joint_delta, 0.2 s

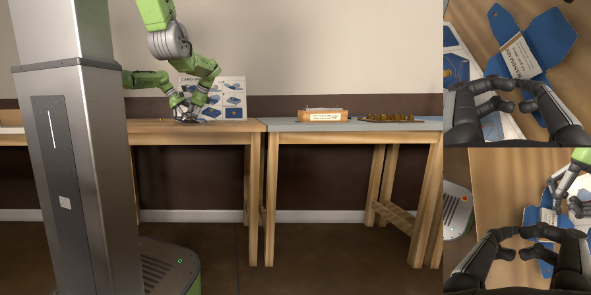R joints -3 -42 62 69 59 -90 4, 416 -45 838, 20 54 -82, 89 25 39, 0, tips 0 0 147, 18 11 109, -18 11 109, -18 -11 108. L joints -5 -2 19 80 57 -93 4, 524 35 822, 25 -50 -83, -83 34 -45, 0, tips 0 -2 146, 18 -11 109, -18 -11 108, -18 11 108. Torso joints 768. Base. Camera -489 -603 909, 89 39 -21, 40 -92 -1

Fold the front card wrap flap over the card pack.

R501523476477496519472500i500500500m500500500r500499500 L500501499498499500499500t500504501i500500500m500500500r500500500 B500500500
